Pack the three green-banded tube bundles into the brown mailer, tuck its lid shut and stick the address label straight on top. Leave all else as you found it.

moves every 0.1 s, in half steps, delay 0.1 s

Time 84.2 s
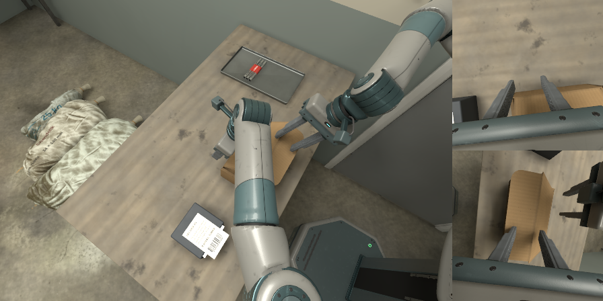C564 R544648326457590507423459550052e635581379 L498667331475596516554500584060e522601235

R499502502 L539554529497500495500
R497512503501500502500 L527544502
R493526504503500505500 L524532490
R489538507505500506500 L516516490
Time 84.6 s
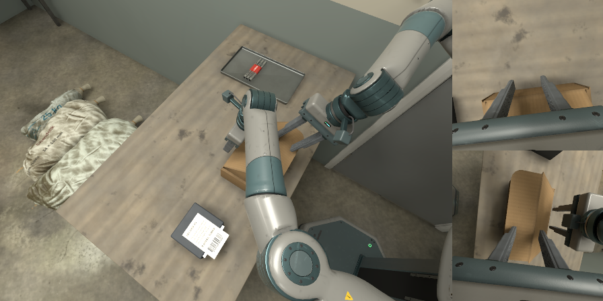C564 R544649326457590507423460550052e635582379 L506676338480597513554500584060e528607245

R486544511506502508500
R482546511507502511500
R481546513509500513500
R484546512508500515500
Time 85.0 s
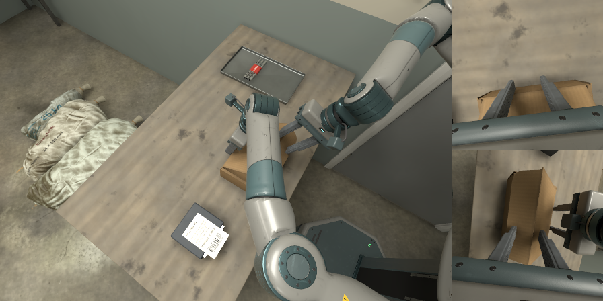C564 R543655327454588509425456549052e634586380 L507677338479597513554500584060e527607244

R487546509508500515500
R494542505509502513500
R500538500
R502524499505500506500
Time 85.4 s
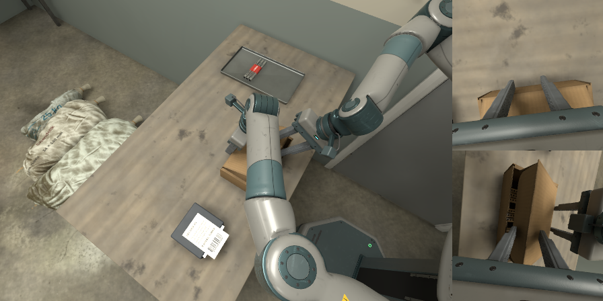C564 R540663328448584513428448547052e633592381 L507677338479597513554500584060e527607244

hold
hold
hold
hold
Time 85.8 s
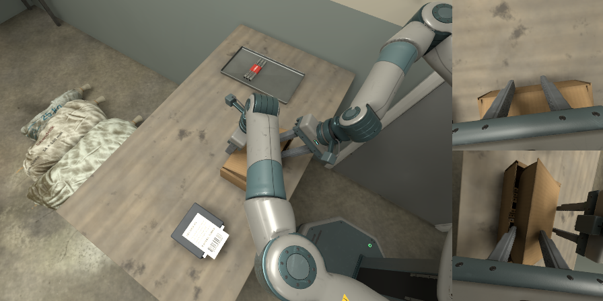C564 R541666328445582515430445545053e632595381 L507677338479597513554500584060e527607244

R505504497495500494509e499494498
R510506495491500487500
R518506489486500477500
R527510481481500471500 L506502495
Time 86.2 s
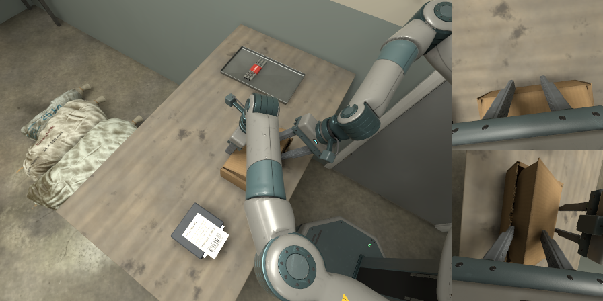C564 R542666328449585512427450547063e632593381 L507677338479597513554500584060e527607244

R525522480483500474500 L498492499
R519534485487500481500 L489476503500500500478
R514538489 L476452497509496498500
R508536494 L468434482516490494500
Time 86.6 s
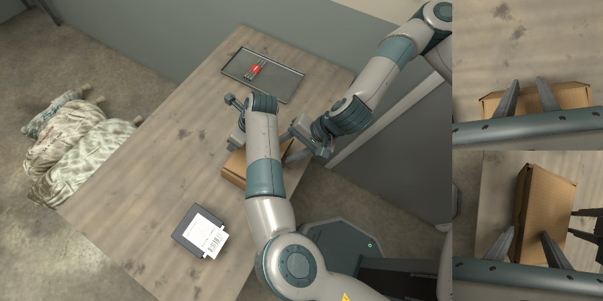C564 R545670325461592504421464551062e632593380 L506676338480597513554500584038e527607244

R506528495 L462424459526484489500
R504522495 L463426443533482487500
R503514497 L470438420543476484500
R503504497 L477452397549472483500
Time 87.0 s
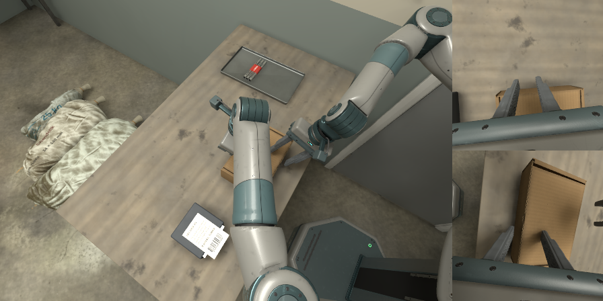C564 R546675325461592504421465551062e631597381 L500664332483595527546484587038e521603232

R503492497 L486468375554470481500
R503472497 L494482360554470479500
R503442497e503464497 L502492354555468477500e491564266
R502414499498502499500e509448497 L506500354555468477500e518566267
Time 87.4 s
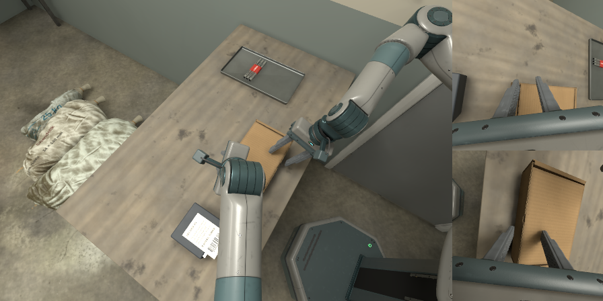C564 R546673325462592504421465551062e631596381 L497658311486584553527452584038e511609196

R497416510492506498500e513454500 L510506355554470479500e538566276
R487430523485510495500 L511510353552470480500e561562284
R464450550471520493500 L510512355552472480500e579548292
R448462570461528492460 L508512354552472480500e595530303
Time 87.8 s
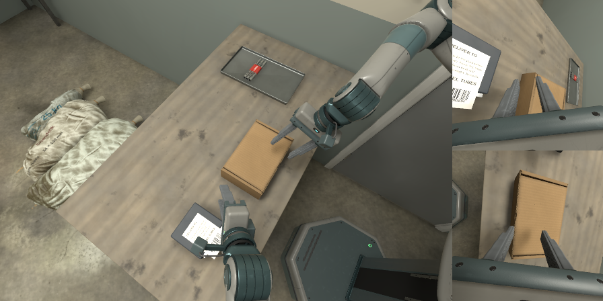C564 R545659327463593500423470556062e634589381 L498659285483565574504425566038e517620156

R437470583452532492460 L508512356552472480500
R437470583452534492460 L508510362549472481500
R454476563464526495479 L509506392538478486500
R474486538480516498500 L509504430526486491500
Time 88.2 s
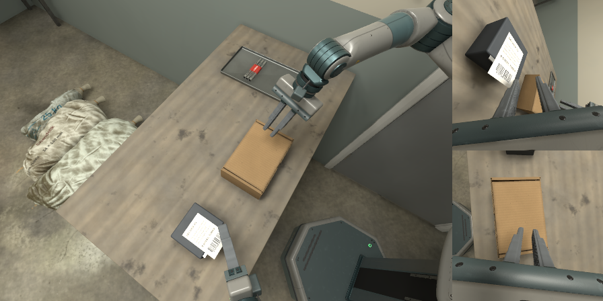C564 R534654340467592481434492575005e636593383 L499662261474543587485410540038e534624123

R488494517491506502500 L506502458516492494500
R495496511496504501500 L503502468512494495500
R495496509496504501500 L503502468509494497500
R496494507 L505500468511494497500
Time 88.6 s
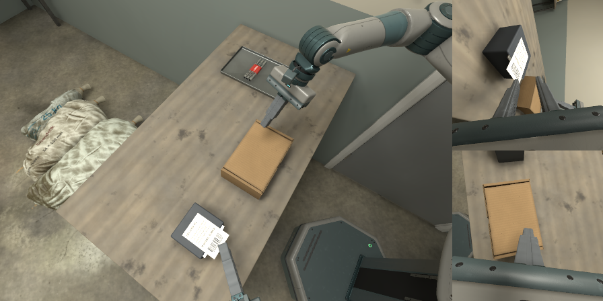C564 R531653344466591476438498578000e636595383 L499662252471534589480407529038e543623113

R498496508496502499500 L505502468511494497500
R498496508496502499500 L505502470512494495500
L504502474509496497500
L504500478507496498500
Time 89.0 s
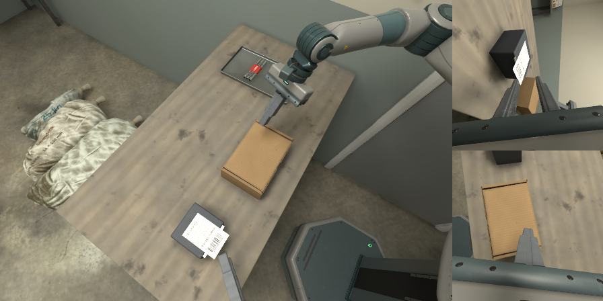C564 R530652345467591474439500579000e635596383 L499663246468529590476405522038e548623108

L506500481507496498500
L506500481507496498500
L505500485
L503500489
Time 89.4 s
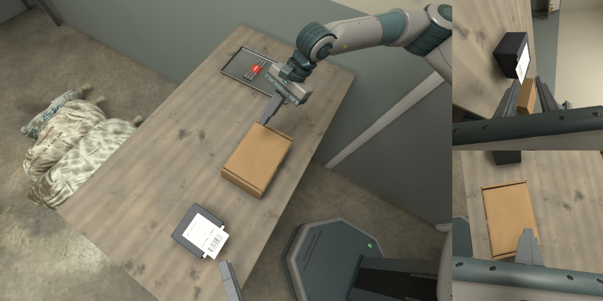C564 R530652345467591474439500579000e635596383 L500663243467526591475405518038e552625105

L504498495
hold
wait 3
R504498501 L507498498
hold
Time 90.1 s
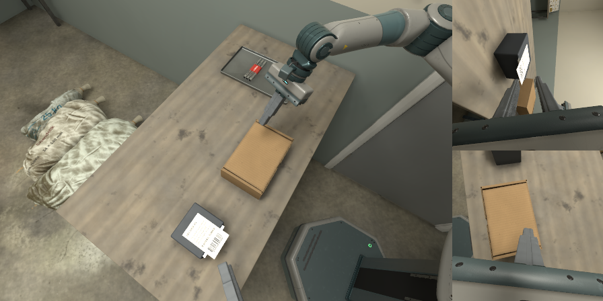C564 R530652345467591474439500579000e635596383 L499663242467526591474405517038e553625104

hold
R504498501
L504498499
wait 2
L501506511
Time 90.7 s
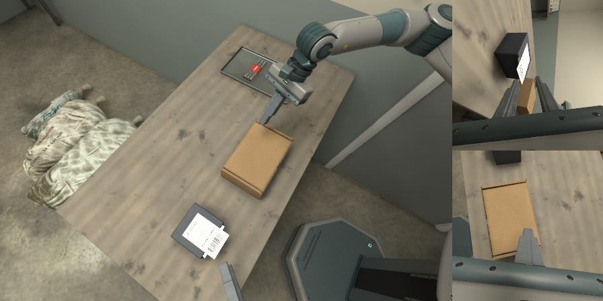C564 R530652345467591474439500579000e635596383 L500663242467526591474405517038e553625104

L495516524
L487526542e476562537
L482530553e472572546
L484526554e473570548
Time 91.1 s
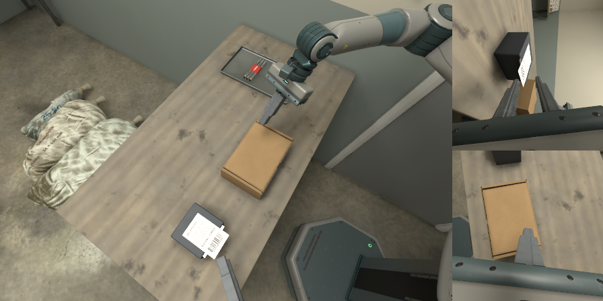C564 R530652345466591474439500579000e635596383 L498666247467525591475405517038e551630107

L488518547e475550541
L495508530e483530528
L500502515500498500462e491516516
Le496506507
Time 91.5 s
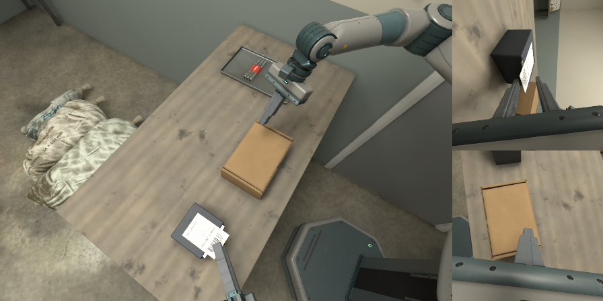C564 R530652346467591474439500579000e635596383 L495670255467525591474405517038e547640114

hold
hold
L502496499
L503482497
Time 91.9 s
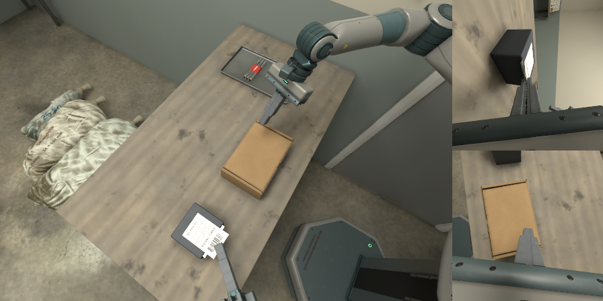C564 R530652346466591474439500579000e635596383 L495670255466525591474405517000e547640114

L506464493e499486496
L509436492e497468489
L512416493e495458490
L519414512500500500500
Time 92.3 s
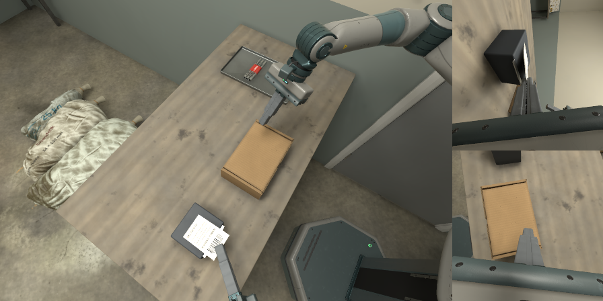C564 R530652345467591474439500579000e635596383 L496663254466525591474405517000e547637113

L526428537499500498500
L540454575497500495500
L550472605495500494500e448588597
L560486629496500493500e439608632
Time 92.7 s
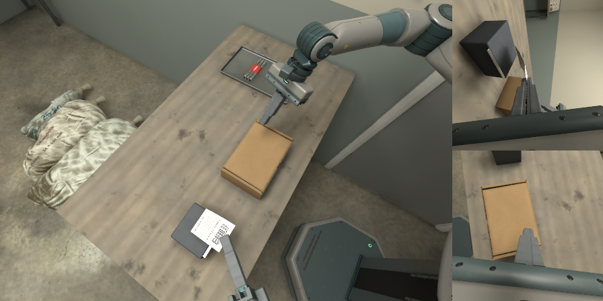C564 R530652345467591474439500579000e635596383 L500652261467527590472406518000e544636116

L564492640496500493500e438606657
L567494645496500493500e443598675
L567494645496500493500e452584686
L568494644494500492500e461568691
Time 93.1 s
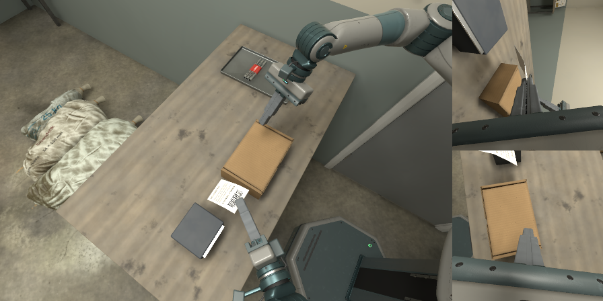C564 R530652346467591474439500579000e635596383 L511651285468531589468408521000e534654140

L566494643494498492500e473554693
L566494641494498492500e484538692
L564496636496498493500e495528678
L560504614495500494500
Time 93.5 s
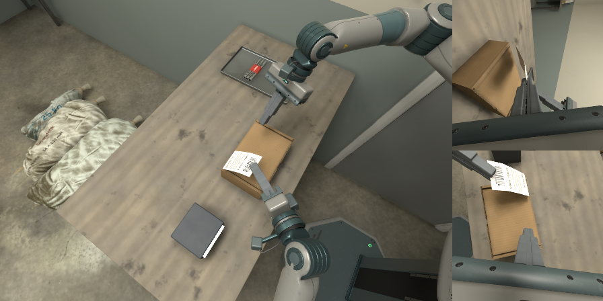C564 R530652346467591474439500579000e635596383 L522650310469536588463410524000e528665173

L554518583497500495500
L552540543
L551560511499500498500e534548512
L545570489e536550484
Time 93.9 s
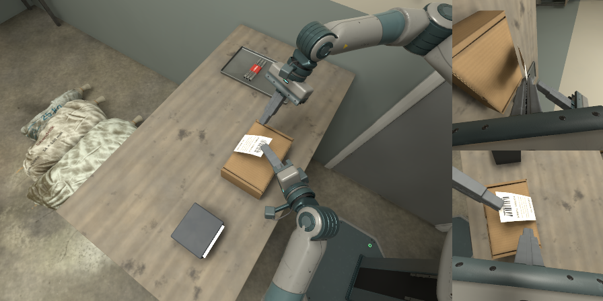C564 R530652346466591474439500579000e636596383 L531655324470538587461412525000e530670194

L540564479e533546472
L531552480e535544475
L524538484e532538483
L513520491
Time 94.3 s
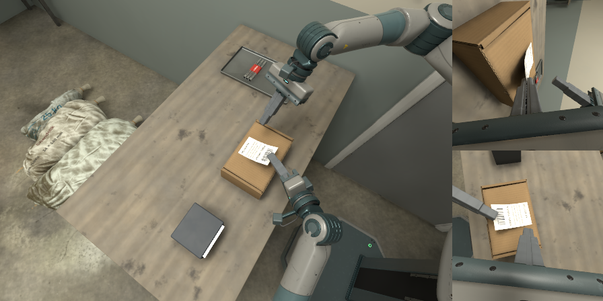C564 R530652346466591474439500579000e636596383 L537666322470539587460412526000e537678191

hold
hold
hold
R497506491
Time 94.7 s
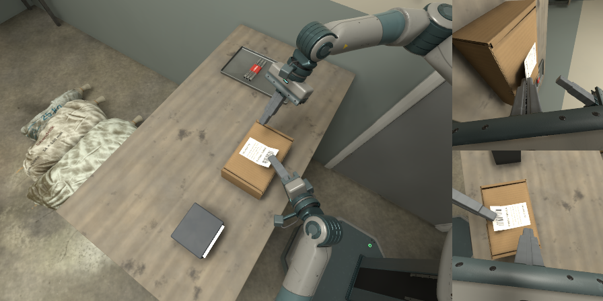C564 R530652346466591474439500579000e636596383 L538668321470539587461412525000e539681190

R487516479
R473536458
R459552442
R455562434
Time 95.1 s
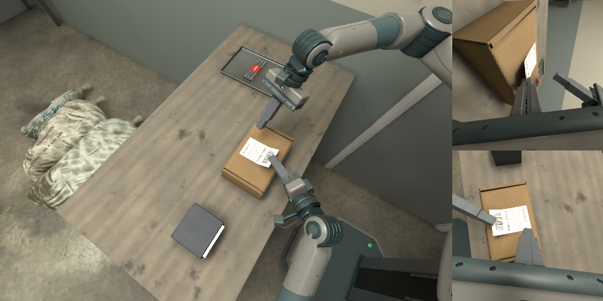C564 R527656342467591474439500579000e633597382 L538668321470539587461412525000e539681190

R456560437
R468552453
R481542467
R492534485
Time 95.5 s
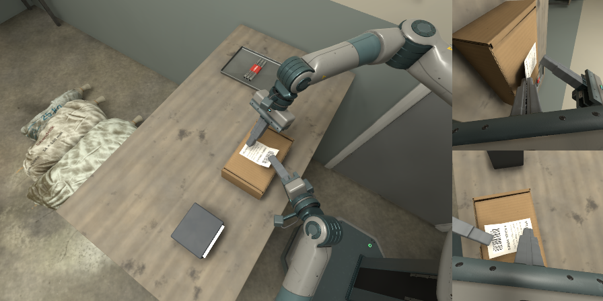C564 R520667332467591474439500579000e624602377 L538668321470539587460412526000e539681190

R500528494
R502518499
L503498497500500500514
hold
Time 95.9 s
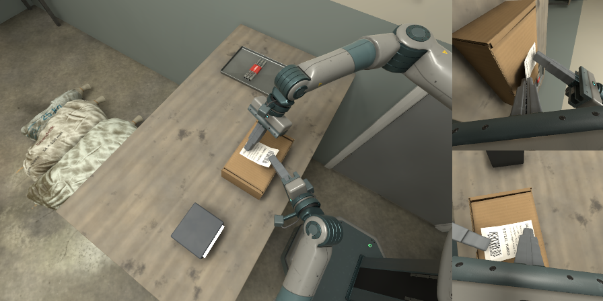C564 R519670331466590474439500579000e622605376 L538667321470539587461412525001e539681190

hold
hold
R502506499 L501498498
R502496499e497492497 L504492487
R506486495 L509482469
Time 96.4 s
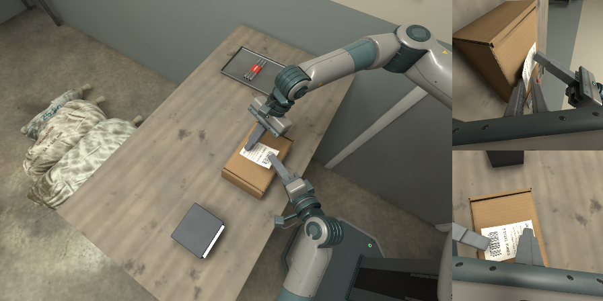C564 R519670331466590474439500579000e622605376 L539667321470539587460412526014e539681190

R519480487 L506464445
R534480477 L497444426500500500536
R544492471 L478428414e459444429
R544504473 L462422411e451430419
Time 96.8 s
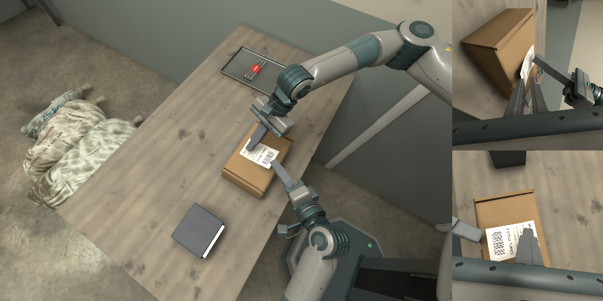C564 R521668329466591474439500580000e624602377 L539663313470539587460412526019e538679184

R530516482 L459432427e458434425
R517522491 L468450447e473450444
R507518496 L483470472
R502508499
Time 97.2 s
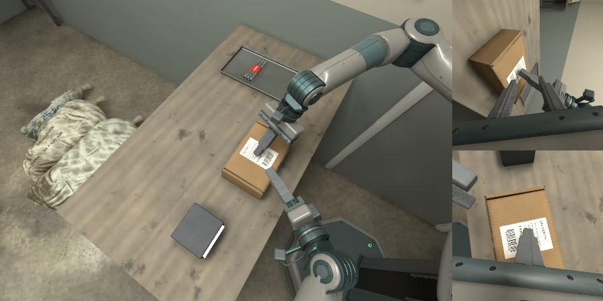C564 R527671326466591474439500580000e627603379 L533651300470539587460412526050e531668172

R502496499
R507484496
R520480489
R534480479
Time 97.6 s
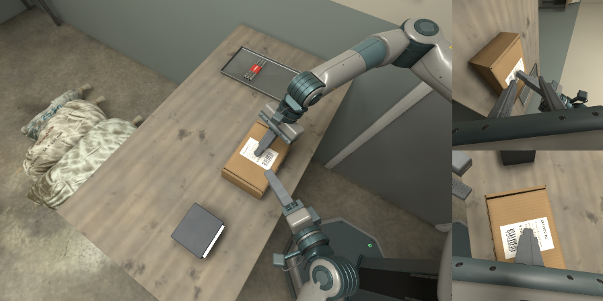C564 R527670325466591474439500580000e627603379 L532650298470539587460412526050e530667170

R544492473
R544504473
R530518482
R516524488
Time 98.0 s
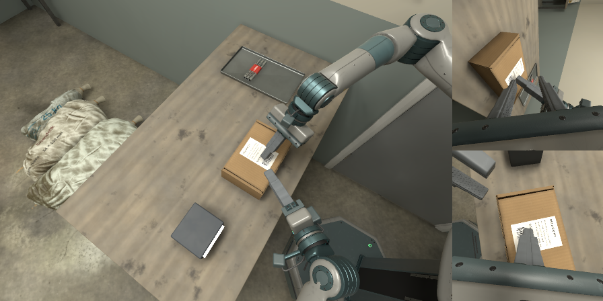C564 R533669322466591474439500580000e630601380 L532650298470539587460412526050e530667171

R507518496
R502506499
R502494499
R504480499500500500540
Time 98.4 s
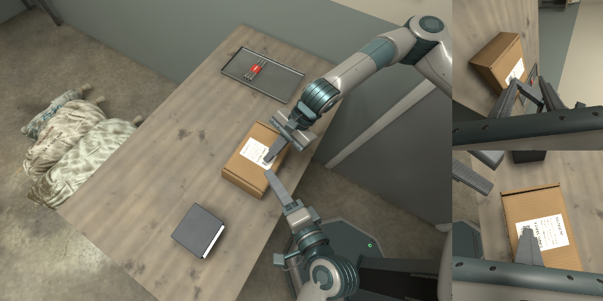C564 R535671321466590474439500579000e631602381 L532650298470539587460412526050e530667171

R507456504500500500540
R514432510500500500538
R533422529e537458515
R553422547
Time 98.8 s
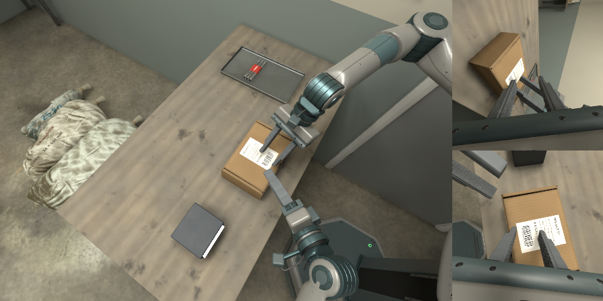C564 R536665321466590474439500579050e632599381 L531650298470539587460412526050e530667171

R566426559
R568434560
R556450548
R538466532
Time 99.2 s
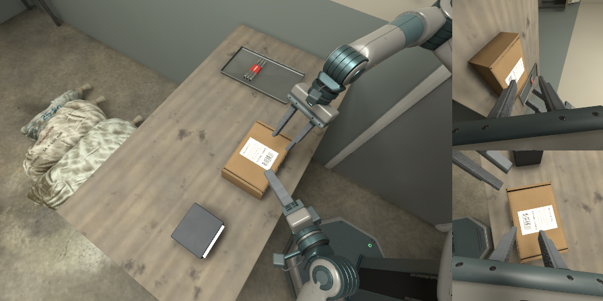C564 R545653330466590474439500580050e644593386 L532650298470539587460412526050e530667171

R520482516
hold
hold
R502498499
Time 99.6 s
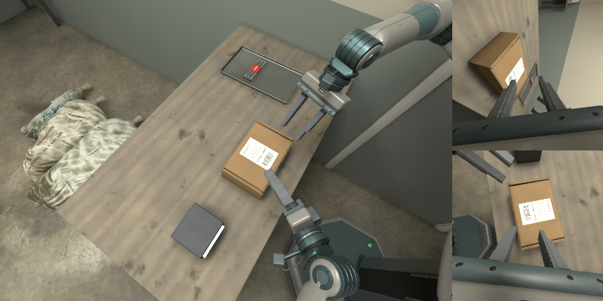C564 R550648335466591474439500579050e650592388 L532650298470539587460412526050e530667171

hold
hold
hold
L501498498
R501498498 L498498499
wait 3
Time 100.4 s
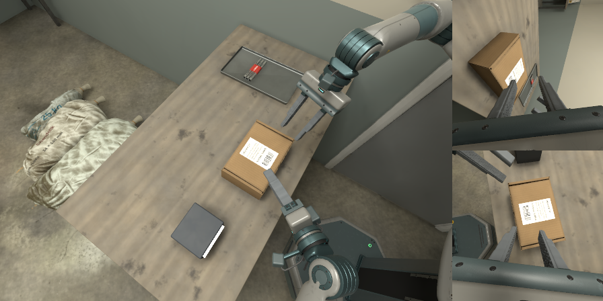C564 R550648335466591474439500579050e649592388 L531650299470539587460412526050e530667170

hold
hold
hold
hold
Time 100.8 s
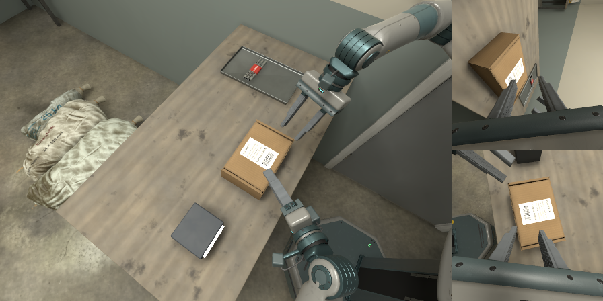C564 R550648335466591474439500579050e649592388 L531650299470539587460412526050e530667170

hold
hold
hold
hold
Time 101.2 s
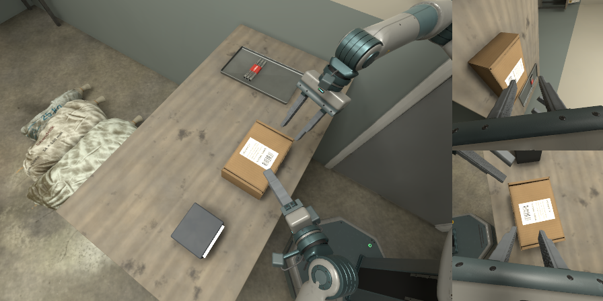C564 R550648335466591474439500579050e649592388 L531650299470539587460412526050e530667170

done
